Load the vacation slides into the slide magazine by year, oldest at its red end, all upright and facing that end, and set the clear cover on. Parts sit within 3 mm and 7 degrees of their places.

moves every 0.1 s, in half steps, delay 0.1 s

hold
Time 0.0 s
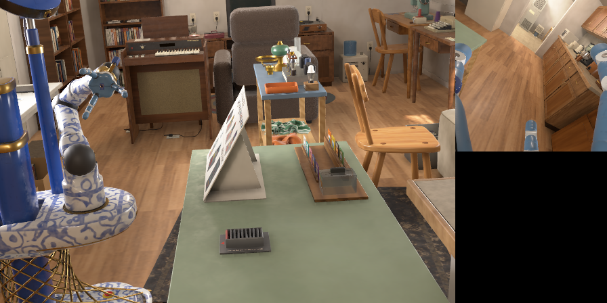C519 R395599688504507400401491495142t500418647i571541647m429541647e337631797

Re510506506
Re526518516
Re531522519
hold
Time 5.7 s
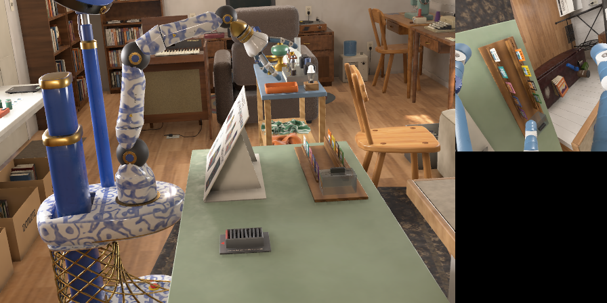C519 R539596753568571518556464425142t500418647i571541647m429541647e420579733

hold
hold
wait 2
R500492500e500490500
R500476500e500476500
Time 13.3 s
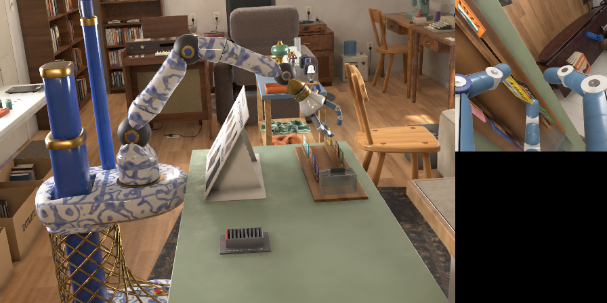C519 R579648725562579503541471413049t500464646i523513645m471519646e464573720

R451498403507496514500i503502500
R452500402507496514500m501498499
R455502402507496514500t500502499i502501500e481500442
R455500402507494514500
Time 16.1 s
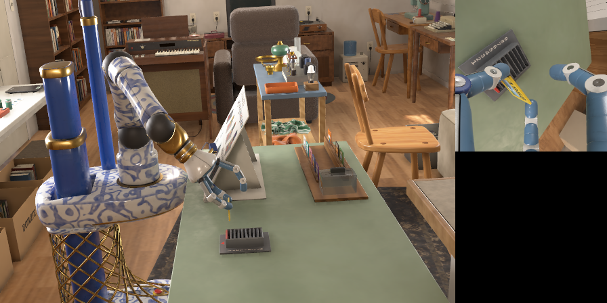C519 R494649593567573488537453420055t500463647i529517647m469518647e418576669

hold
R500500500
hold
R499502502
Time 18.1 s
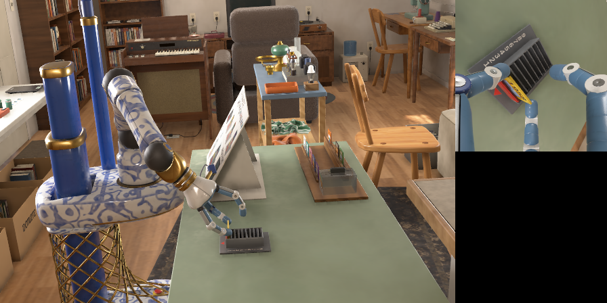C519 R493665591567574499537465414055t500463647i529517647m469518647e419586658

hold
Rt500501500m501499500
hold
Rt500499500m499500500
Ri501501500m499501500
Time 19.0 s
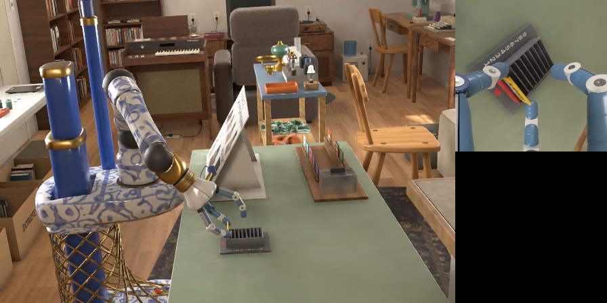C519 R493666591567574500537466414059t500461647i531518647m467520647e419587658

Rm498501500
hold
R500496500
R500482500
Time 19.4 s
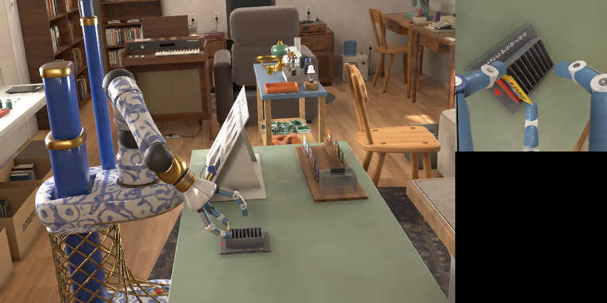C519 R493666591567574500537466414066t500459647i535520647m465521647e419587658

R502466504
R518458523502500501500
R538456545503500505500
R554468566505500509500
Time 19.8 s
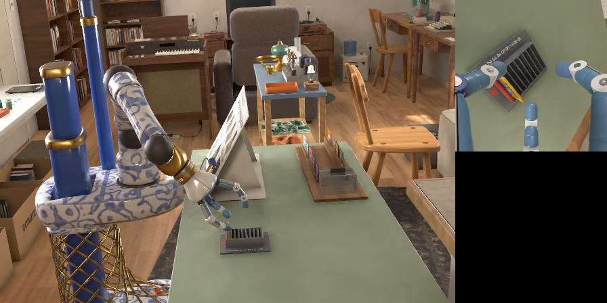C519 R494659593567574500537466414066t500459647i535521647m464521647e420583661

R565482581507498514500
R568490584507498516500
R568494584509500518500
R570494585509500521500
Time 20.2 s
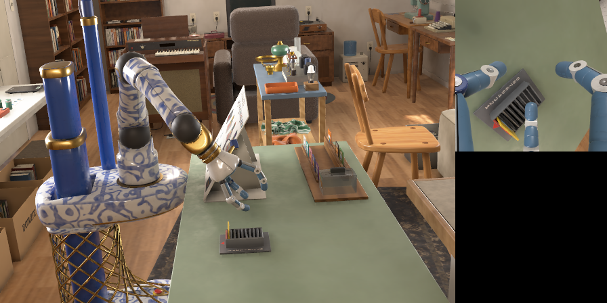C519 R508655609559580503541474412067t500459647i535521647m464521647e428576670

R570494585508500522500
R570494585508498522500
R568494586506498521500
R563494587505498519500
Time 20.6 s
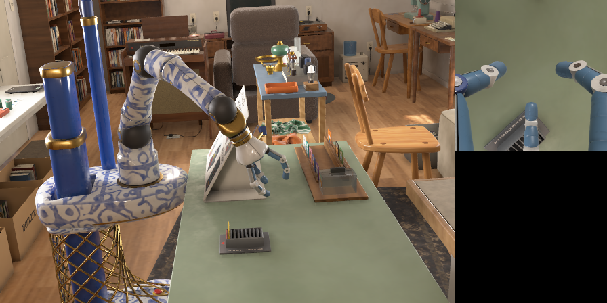C519 R523654628546588509544486411067t500459647i535521647m464521647e440574678

R560494590504498517500e541504526
R558496593502498513500
R555498593499498510500
R552496596496498507500
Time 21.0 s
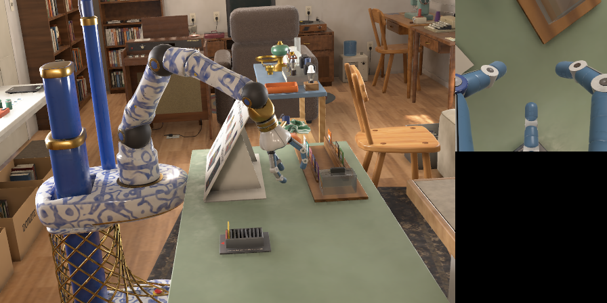C519 R538653651533594512546495412067t500459647i535521647m464521647e452575687

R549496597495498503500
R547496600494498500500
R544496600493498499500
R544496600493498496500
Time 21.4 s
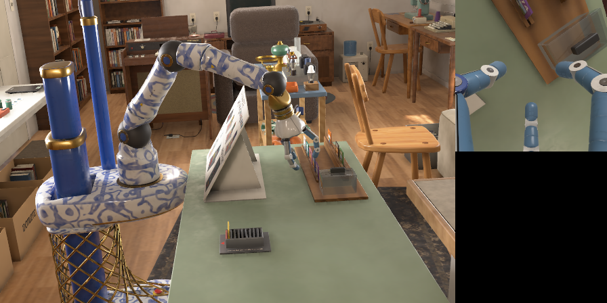C519 R549652672530595508548492412067t500459647i535521647m464521647e457573697

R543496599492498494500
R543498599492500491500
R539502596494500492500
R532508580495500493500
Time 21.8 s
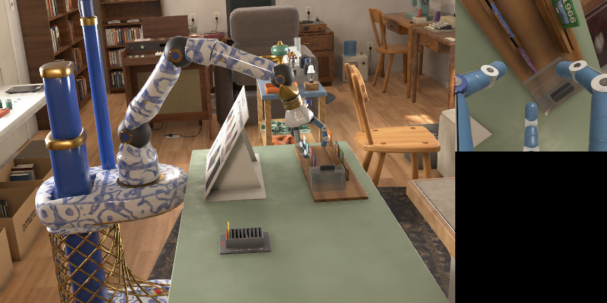C519 R558652691534594503548485413067t500459647i535521647m464521647e460572705

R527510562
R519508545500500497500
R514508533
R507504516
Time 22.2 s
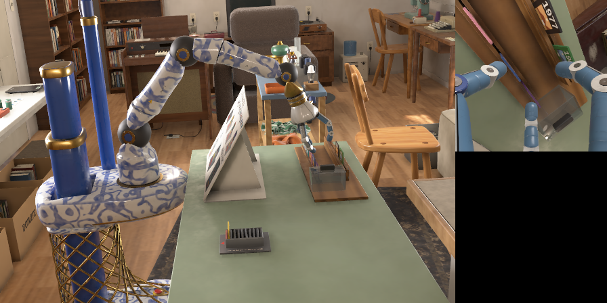C519 R564654706537593500547482414067t500459647i535521647m464521647e463574712

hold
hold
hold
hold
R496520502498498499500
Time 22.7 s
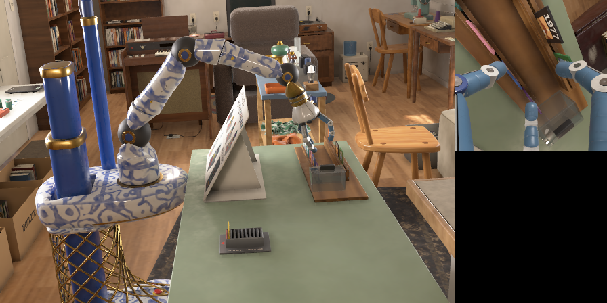C519 R565654708537593501547482414067t500459647i535521647m464521647e464574712

R493540502
R497540500
R503534500
R504526501
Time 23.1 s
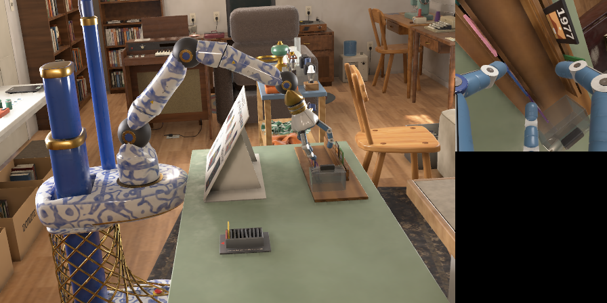C519 R565663708538593500548481414067t500459647i535521647m464521647e466575712

R504518501e508508491
R503510500
hold
hold
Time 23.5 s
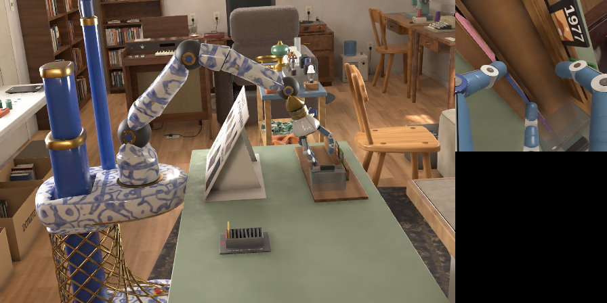C519 R566665708538593500548481414067t500459647i535521647m464521647e467577711

hold
Rt500503500i497498500m502498500
Rt500504499i495497499m504497499
Rt500515496i481489494m519489494
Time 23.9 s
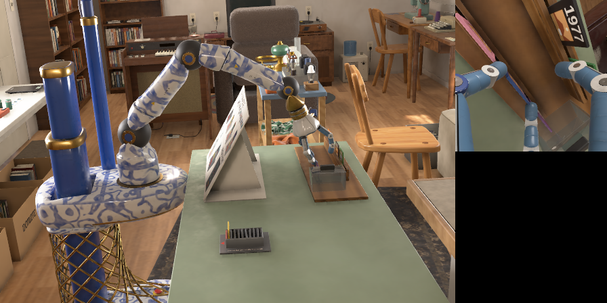C519 R566665708538593500548481414064t500460647i534520647m465520647e467577711

Rt500503500i498499500m502499500
R500496500t500509499i491495498m510494498
R500482500t500512497i491495497m513489496
R497466497t500508498i494496498m509491497
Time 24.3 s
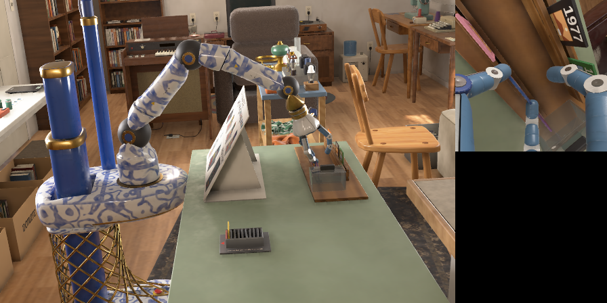C519 R566664708538593500548481414047t500466646i521513644m471520646e466576711

R484456479500500503500i499499500m507491498
R469456453503502505500t500505499i504502502m503491499
R458466428504504508500t500504499i505503502m501492499
R454480412504504511500t500503500i505503502m501493499
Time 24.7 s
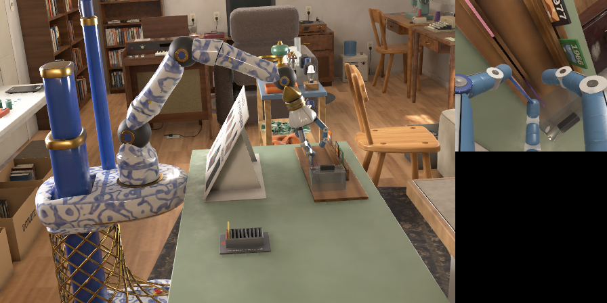C519 R561656701536593501547483413046t500465646i521512644m471519646e462573709

R454490406504502511500t500503500i505503502m501495500
R455494405502502513500t500502499
R457494401501502511500t500502500i503502501m502497500
R460494401499502510500
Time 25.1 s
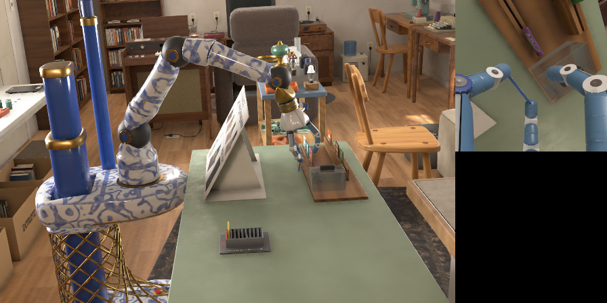C519 R549653677527596503547489412053t500464647i526515646m469518647e457572700

R459492403499502507500t500502500i502501500m502498499
R456494403498500506500
R456494403496500505500
R456492406496500502500
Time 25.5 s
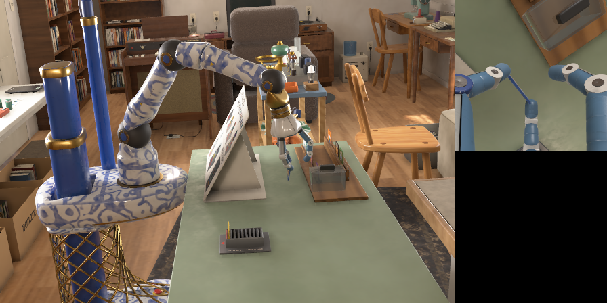C519 R540652658523597502547491412054t500464647i528516646m469518647e456573694

R451494409493498499500
R447496408491498498500
R444494411491500495500
R443494413491500492500
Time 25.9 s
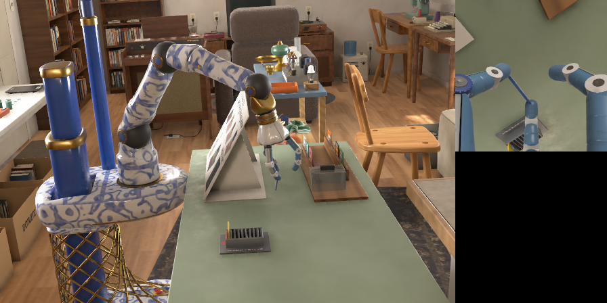C519 R529651638524597497547486413054t500464647i528516646m469519647e451574688

R442494414491498489500
R440494413489498488500
R437494413488498490500
R437496413489496488500e458500470
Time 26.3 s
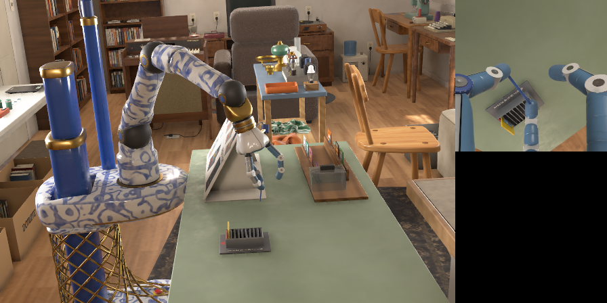C519 R516649618532594491547476415054t500464647i528516646m469519647e443572683

R439498414492496488500e458506462
R440502419492498491500e467512464
R452506433495498493500
R463508448497500495500
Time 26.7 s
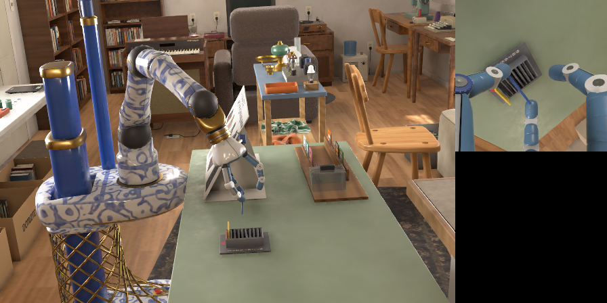C519 R501649599540591486547467418054t500464647i528516646m469519647e434575674

R471510460
R481508473
R492506485
hold
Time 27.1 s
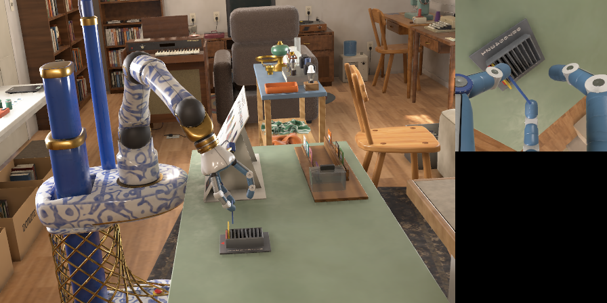C519 R497651592541590485546465418054t500464647i528516646m469519647e432577670

hold
hold
R496500502503498497500
R492502504504496493500
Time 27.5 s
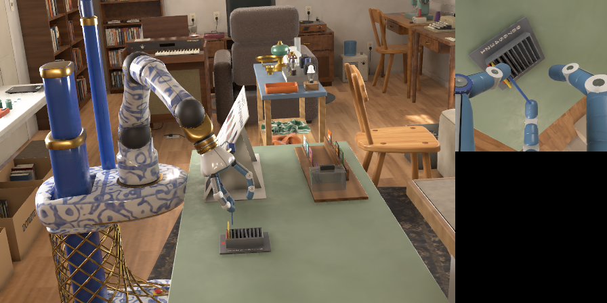C519 R497651592541590485546465419054t500464647i528516646m469519647e432577670

R495512503
R499522502501500498500
R500528500
R500526500
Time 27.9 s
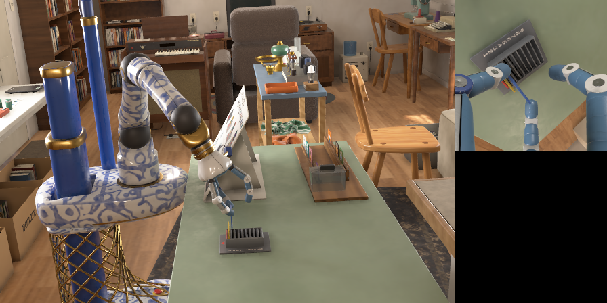C519 R496655592544589487546465418054t500464647i528516646m469519647e430578669

R500522500
R500518500
R500512503
R500508506503500500500
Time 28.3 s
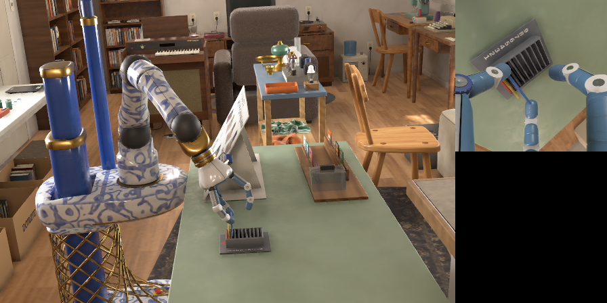C519 R496660592544589487546465418054t500464647i528516646m469519647e431579668

R499508502506500500500
R498512496509500502500
R499516492514500502500
R502520488518500500500
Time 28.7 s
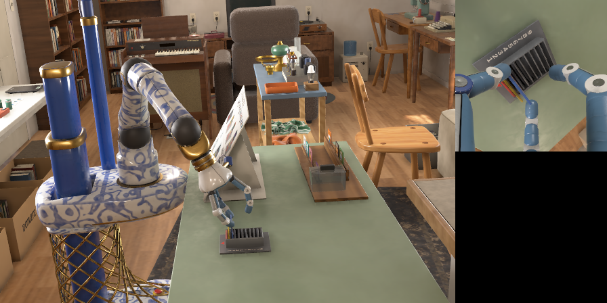C519 R496662592544590492547470417054t500464647i528516646m469519647e431581666

R501522490514500499500
R501518493510500501500
R500508497
hold
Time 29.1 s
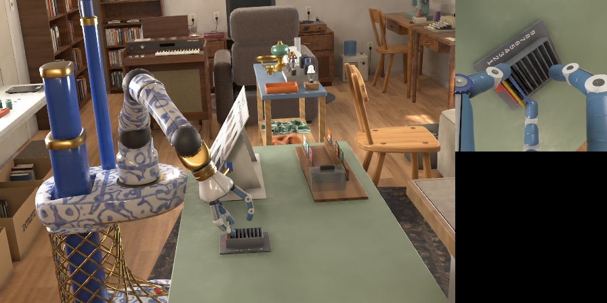C519 R496666591543590501547479414054t500464647i528516646m469519647e433588659

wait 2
Rt500501500m501498500
R500500500m500499500
Rt500499500m499500500
Rt500499500i501501500m499501500
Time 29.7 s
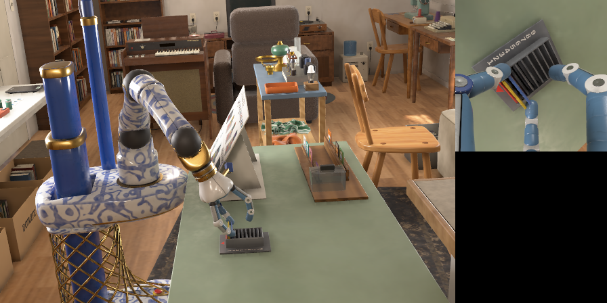C519 R496666591544590501547479414055t500464647i528516646m468519647e433588659

Rt500498500i502501500m498501500
Rt500497500i503502500m498501500
Rt500495500i506503500m496502500
Rt500497500i506503500m498501500
hold
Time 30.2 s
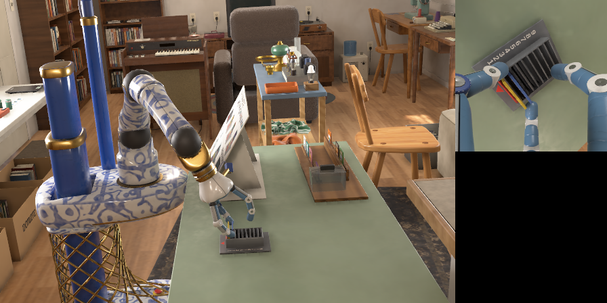C519 R496666591544590501547479414061t500460647i531518646m466521647e433588659

hold
R500496500
R500482500
R503466503
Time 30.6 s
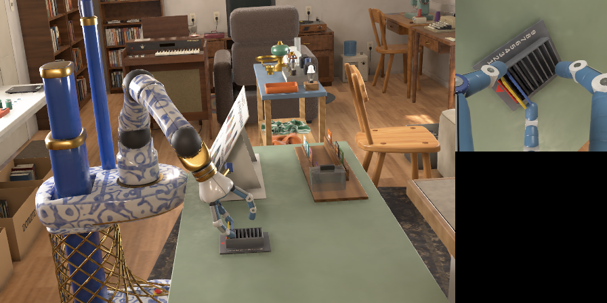C519 R496666591544590501547479414066t500459647i536520646m465521647e433588659

R519458524505502504500
R537460549508504509500
R551472569510506513500
R560482581513508519500
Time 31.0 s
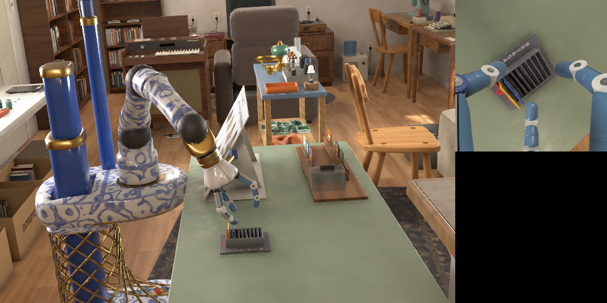C519 R500658596541591503546482413066t500459647i536520646m465521647e435585663

R563490587514508520500
R563496587513506519500
R560496590511506517500
R558496593510506516500
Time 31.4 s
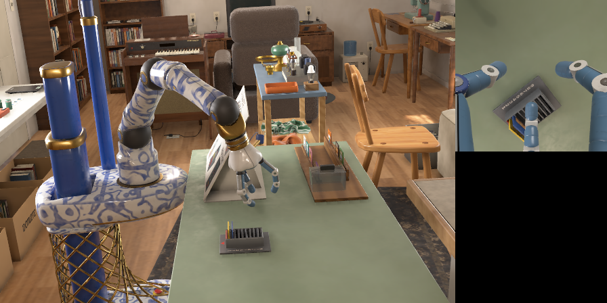C519 R513655615528595510542497409066t500459647i536520646m465521647e446582671

R555496596508504515500
R552496593508502512500
R548496595505500509500
R545496598
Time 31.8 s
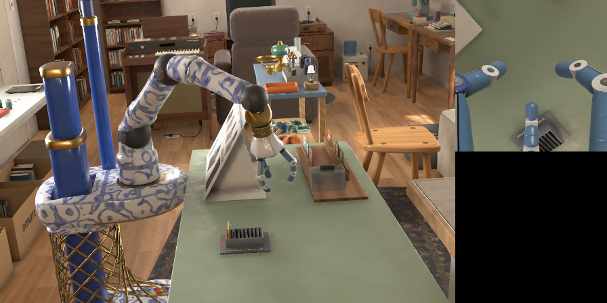C519 R525655636518597515538507408066t500459647i536520646m465521647e454581679

R541494600500500503500
R538494600500498503500
R537496602498496499500e502482538
R533498604497496497500
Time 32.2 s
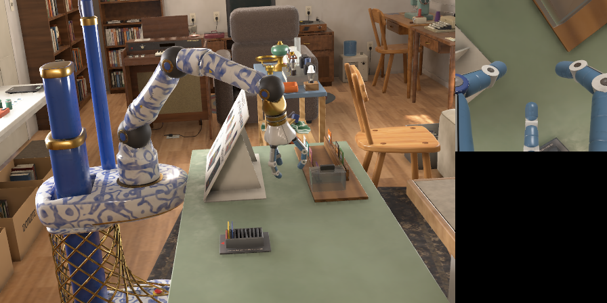C519 R536654660514598515539509408066t500459647i536520646m465521647e458576691

R530496604495498496500
R530496604497496495500
R527496604495496493500
R525496604495496493500
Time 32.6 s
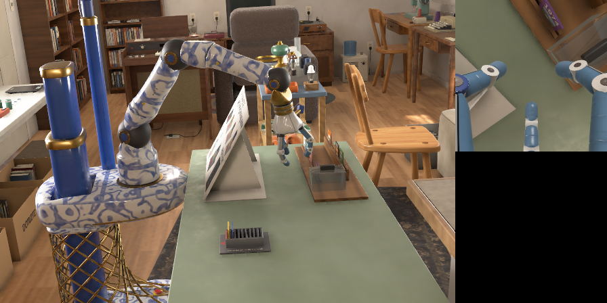C519 R542653681517598513541505409066t500459647i536520646m465521647e458573699

R525498607494496492500
R525498604494496492500
R525496607494494492500
R525496607493494489500
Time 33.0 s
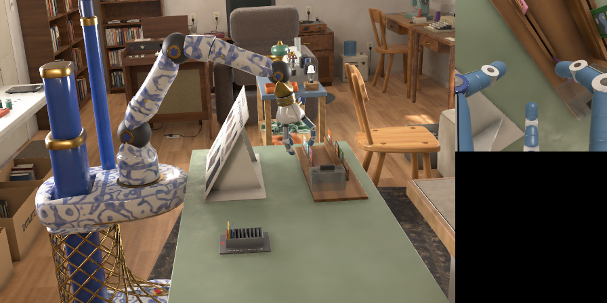C519 R548653704521597508544498410066t500459647i536520646m465521647e458570709

R525496604493496489500
R525498604494496492500
R525500604494496492500
R525500604495496491500
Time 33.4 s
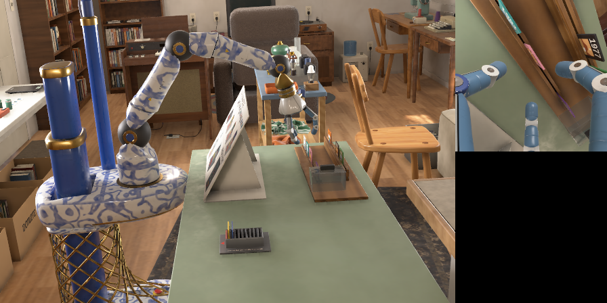C519 R555652727528596503547490412066t500459647i536520646m465521647e459570719

R524502602496496492500
R524506599497498495500e526522538
R522508586498498496500
R517508567
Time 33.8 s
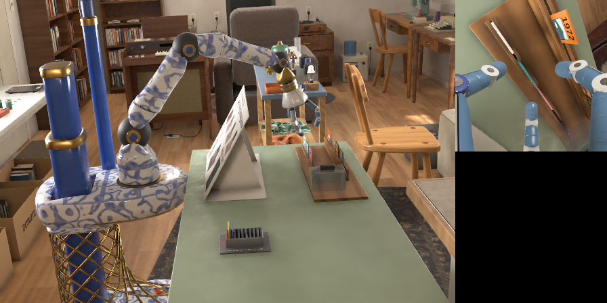C519 R561653750532595500548484414066t500459647i536520646m465521647e464574729

R513508547
R509506533
R504502517500500497500
hold
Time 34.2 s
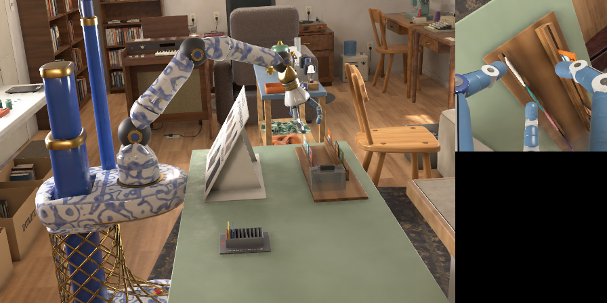C519 R564655762533594500548483414066t500459647i536520646m465521647e468578734

hold
hold
R498520499
R500538497502498501500
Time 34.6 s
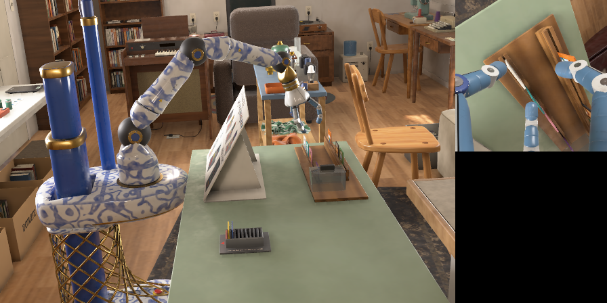C519 R564655762534594500548482414066t500459647i536520646m465521647e469578735

R504540498
R505534497
R504526498
R506518500
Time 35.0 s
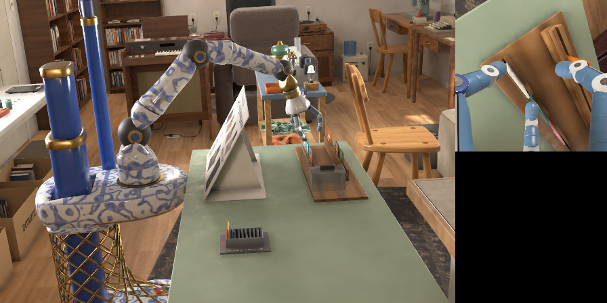C519 R565664762534594501549483414066t500459647i536520646m465521647e471580735

R503508500
hold
R500500500
hold
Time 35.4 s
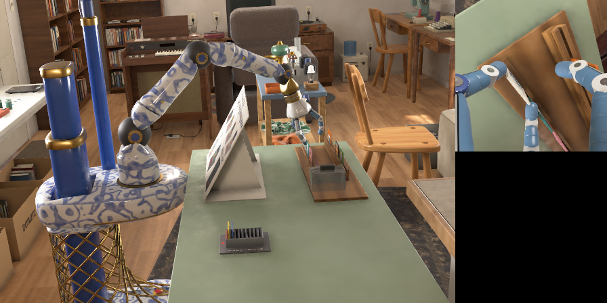C519 R565665762534594501549483414066t500459647i536520646m465521647e472581735

Rt500504500i498499501m502498500
Rt500505499i496498500m505497499
Rt500516496i481490495m519488494
Rt500502500i497499500m502499500
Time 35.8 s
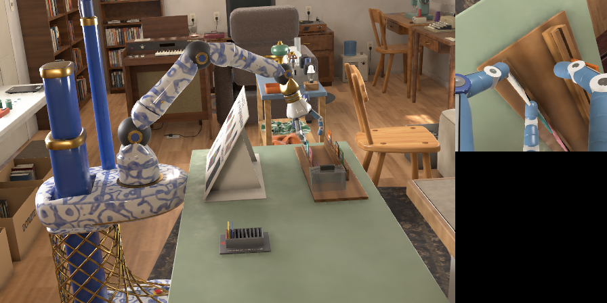C519 R565666762534594501549483414059t500463647i533519646m468519646e472581735

R500496500m498500501
R500482500i507504502m497499501
R497466495
R483458473503502503500
